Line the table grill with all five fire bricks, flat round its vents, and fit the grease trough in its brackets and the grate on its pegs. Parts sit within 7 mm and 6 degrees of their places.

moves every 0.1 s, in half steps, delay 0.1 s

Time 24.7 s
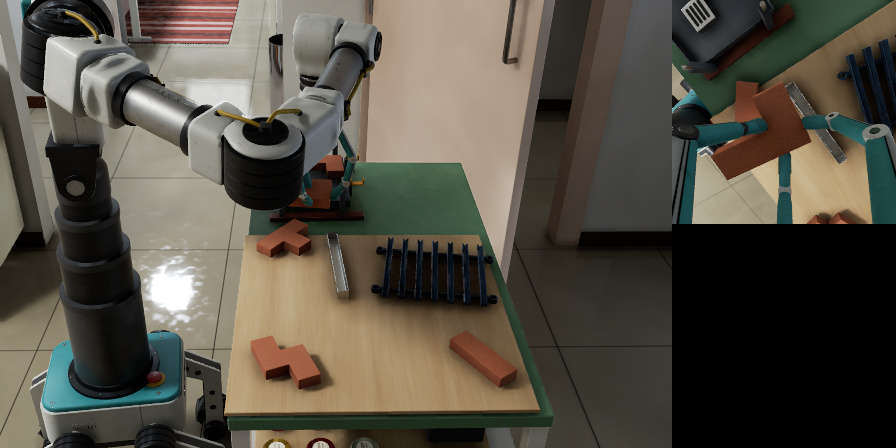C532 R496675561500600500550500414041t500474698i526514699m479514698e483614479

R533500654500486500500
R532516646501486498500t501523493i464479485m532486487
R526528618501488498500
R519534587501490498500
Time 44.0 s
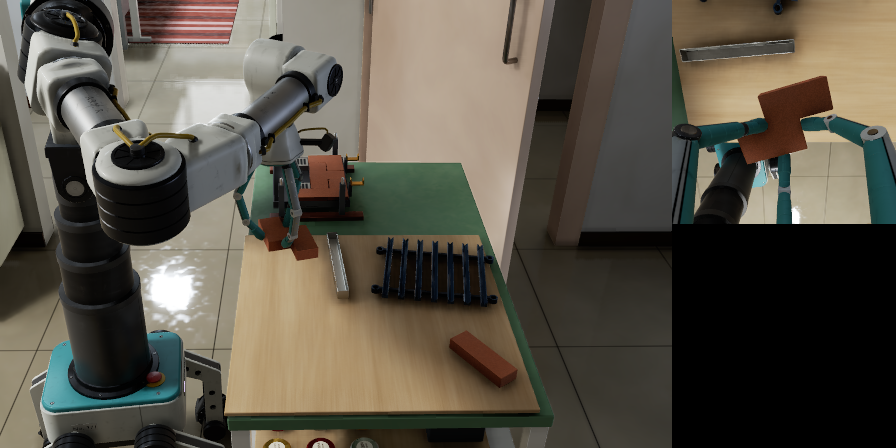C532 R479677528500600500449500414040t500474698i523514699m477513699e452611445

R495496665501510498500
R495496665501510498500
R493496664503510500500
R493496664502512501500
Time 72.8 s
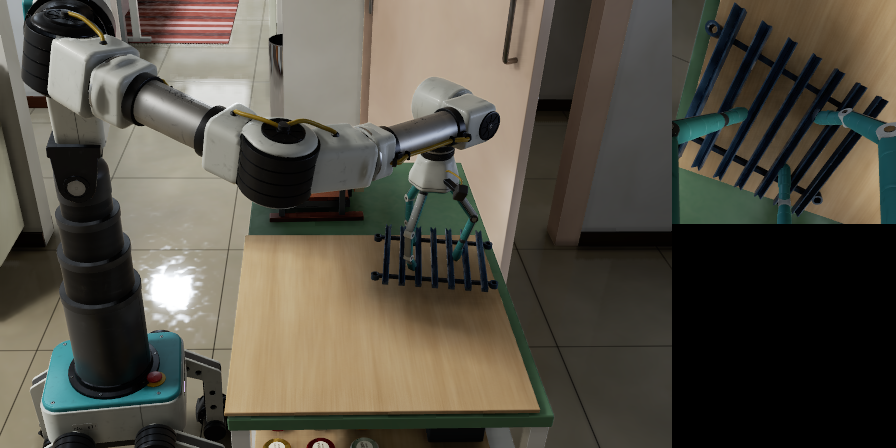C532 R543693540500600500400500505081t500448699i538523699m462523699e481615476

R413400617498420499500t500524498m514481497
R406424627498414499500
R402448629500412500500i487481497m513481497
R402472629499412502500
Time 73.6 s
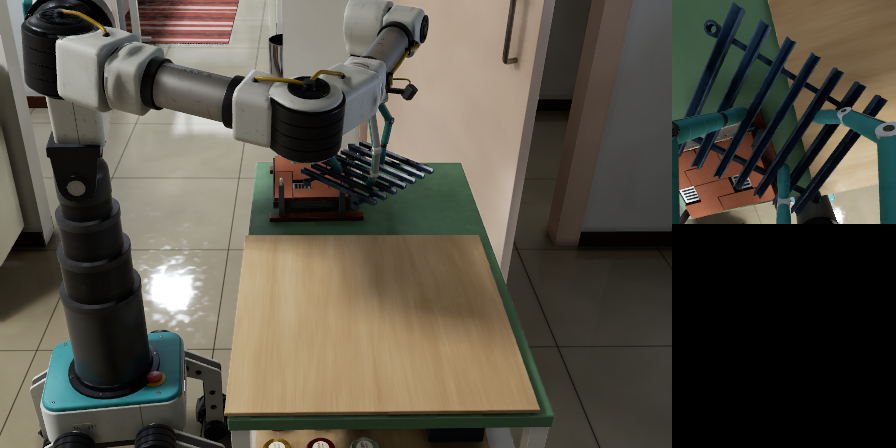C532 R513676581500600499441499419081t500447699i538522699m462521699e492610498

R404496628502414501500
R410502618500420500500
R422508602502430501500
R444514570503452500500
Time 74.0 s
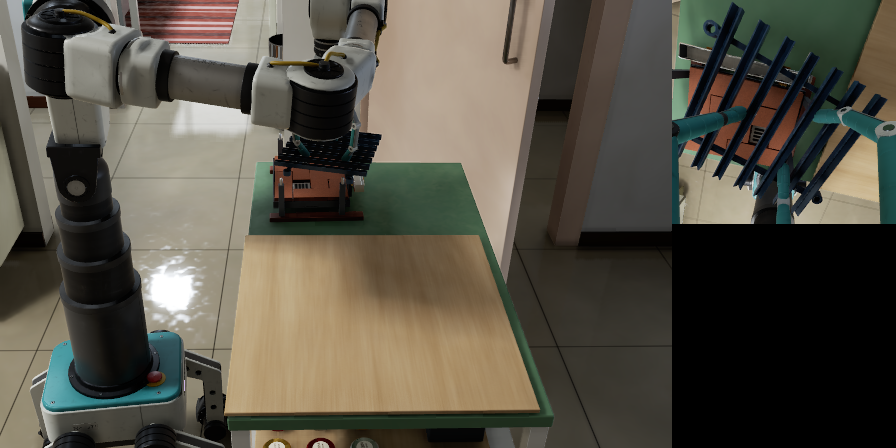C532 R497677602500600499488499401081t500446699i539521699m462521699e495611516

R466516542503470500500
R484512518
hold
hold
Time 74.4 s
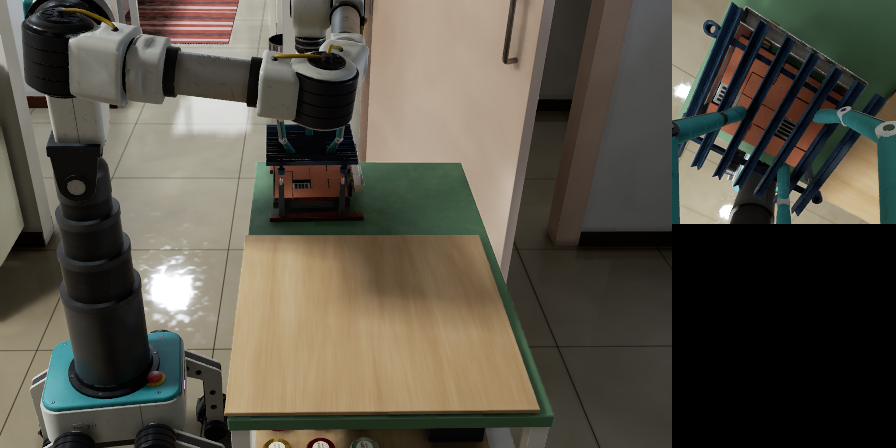C532 R491680609500600500506500400081t500446699i539521699m462521699e495612521

hold
hold
R498498503502502501500
R498502506
R498506506502502501500
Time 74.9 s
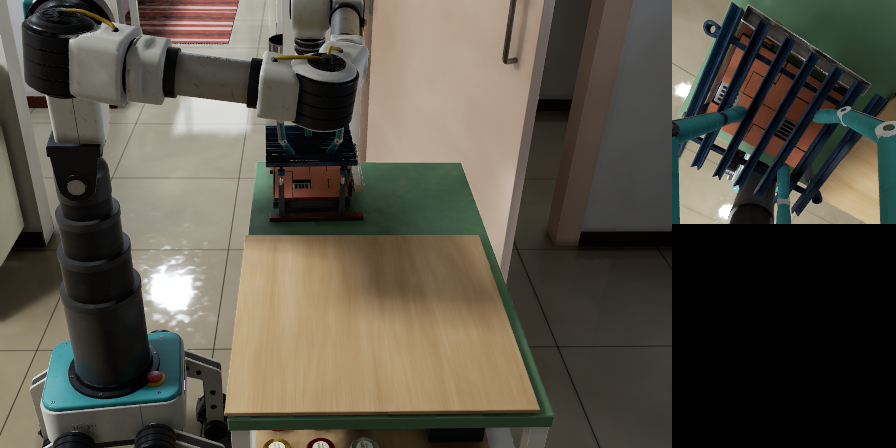C532 R491680610500600500505500400081t500446699i539521699m462521699e495613521

R499510504
R499514502
R497518500
R497520500
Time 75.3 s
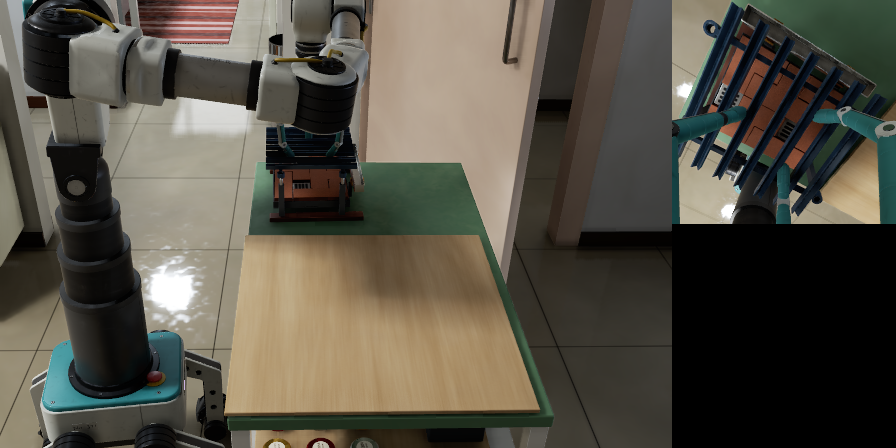C532 R491683610499600501505501400081t500446699i539521699m462521699e495615521

R497518500
R499510502
hold
hold
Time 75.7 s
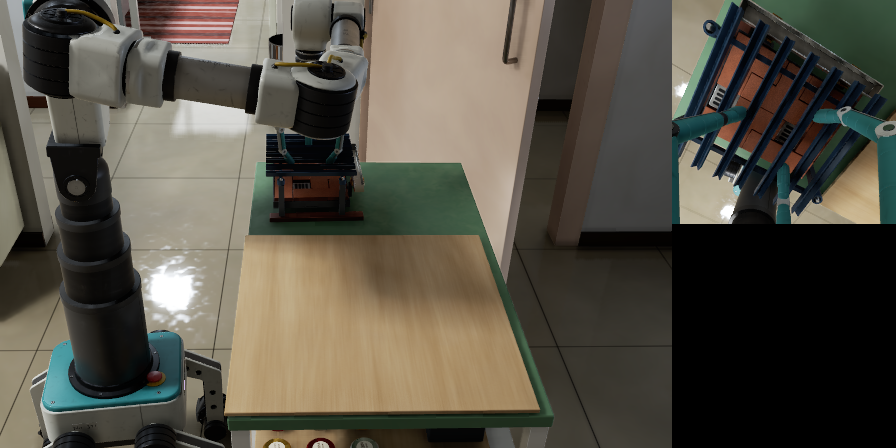C532 R491686610500600501505501400081t500446699i538521699m462521699e495616521

hold
R496500502t500513499i494491499m506491499
R498502503t500501500i500500501m500500501
Rt500499500i501500500m499500500
R500500507t500499500i501500500m499500500
R500494507t500498500i502500499m498500499
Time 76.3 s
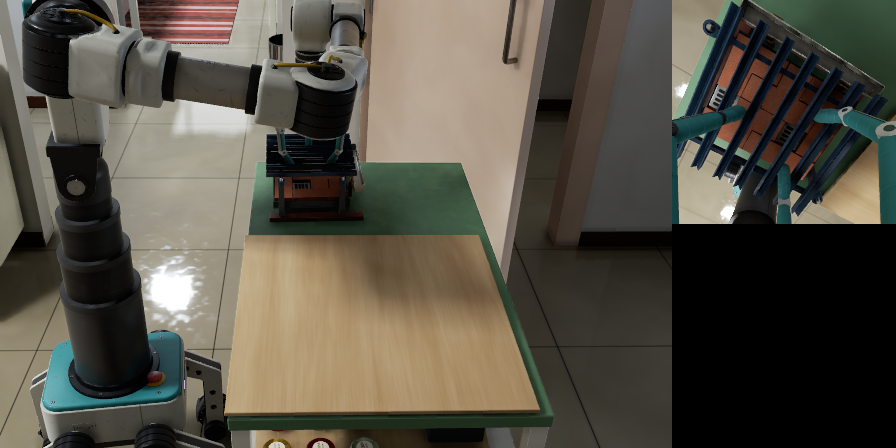C532 R491686610500600501505501400085t500444699i540523699m461523699e495616521

R498486506t500498500i502501500m498501500
R496468505t500496500i510504500m491504500
R498450503t500499500i509504500m491504500
R498428503t500494500i513506500m487506500
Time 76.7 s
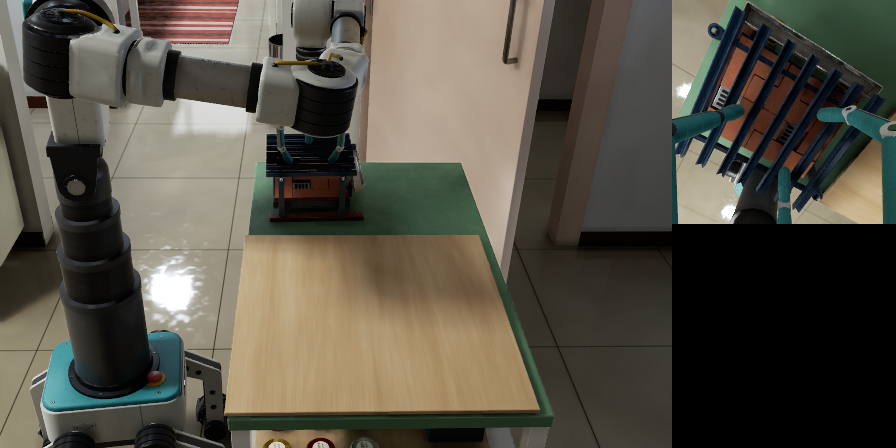C532 R491682611500600501505501400099t500441699i548526699m453527699e495614522

R499414502t500490500i510507500m489506500
R499406502t500485500i512508500m488507500
R497408500t500484500i512508500m488508500
R497422500t500483500i514508500m486508500
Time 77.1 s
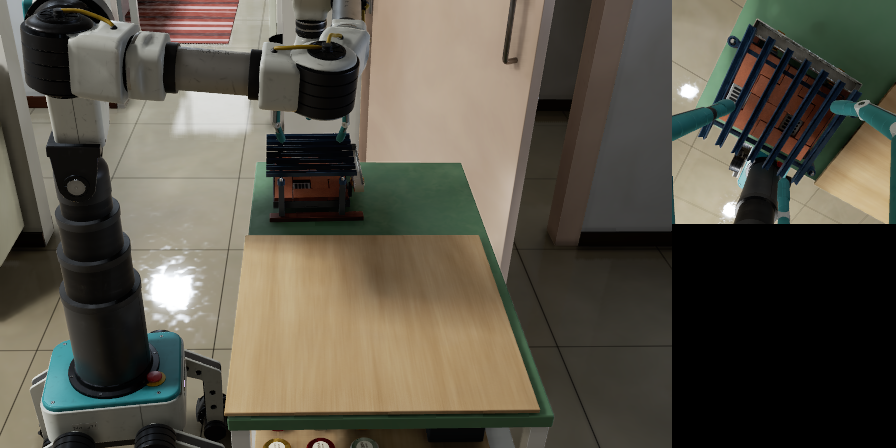C532 R492667611500600501505501400132t500425699i562536699m439535700e496606522

R497438500t500483500i514508500m485509500
R499460502t500484500i515508500m485509500
R499476502i512507500m488507500
hold
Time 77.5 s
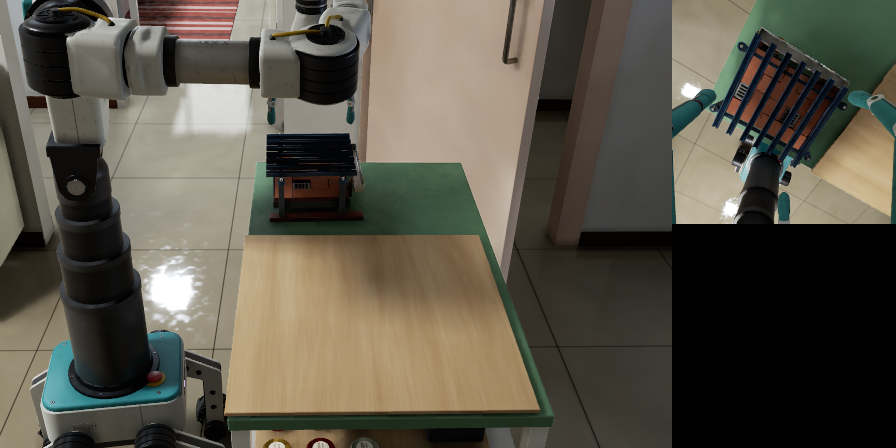C532 R492659611500600501505501400175t500404699i581546699m419547700e496602523

hold
R496498502
hold
hold
hold
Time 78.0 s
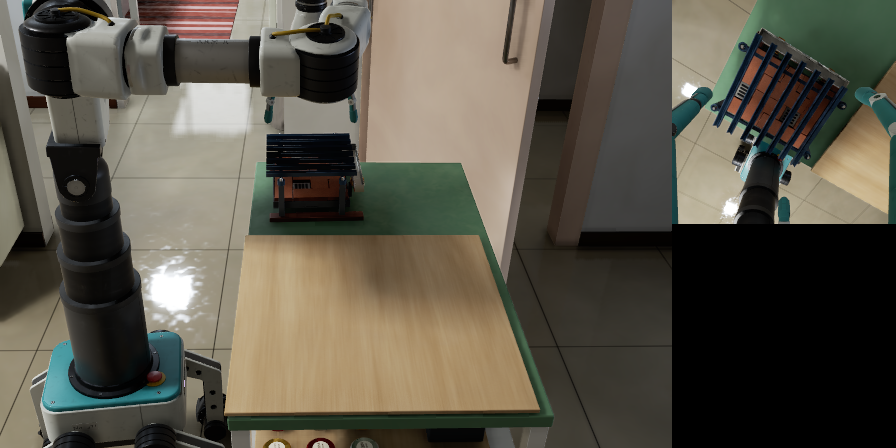C532 R491659611499600501505501400175t500403699i583548699m417548700e496602523

hold
hold
hold
hold
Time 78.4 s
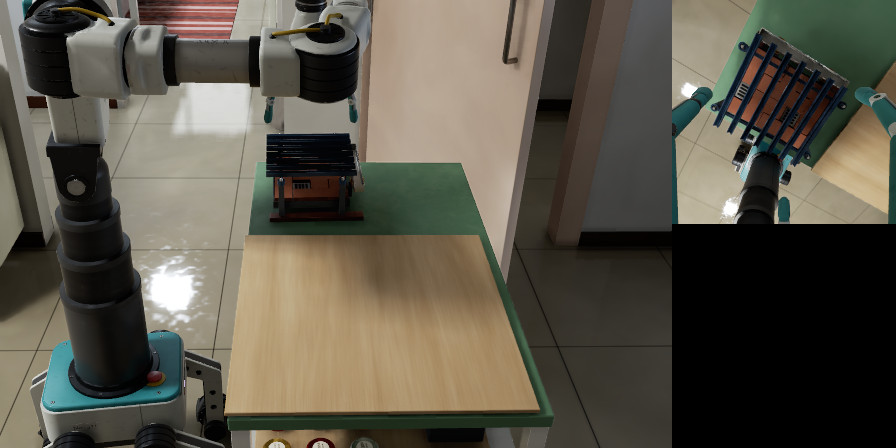C532 R491659611500600501505501400175t500403699i583548699m417548700e496602523

hold
hold
hold
hold
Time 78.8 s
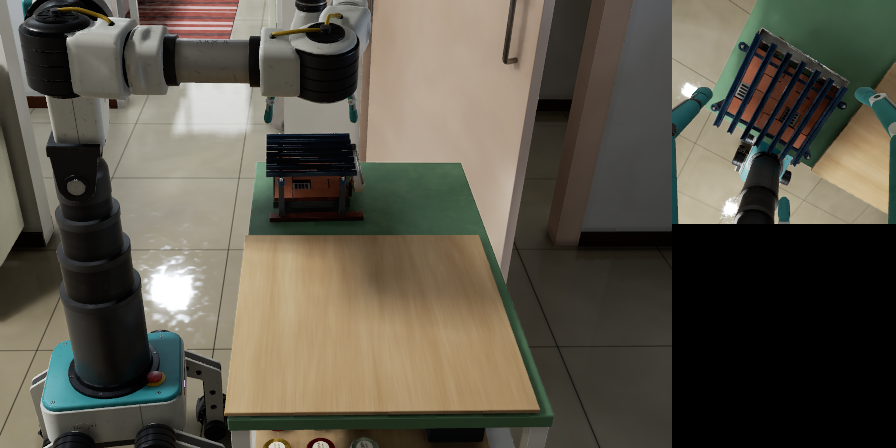C532 R491659611499600501505501400175t500403699i583548699m417548700e496602523

done
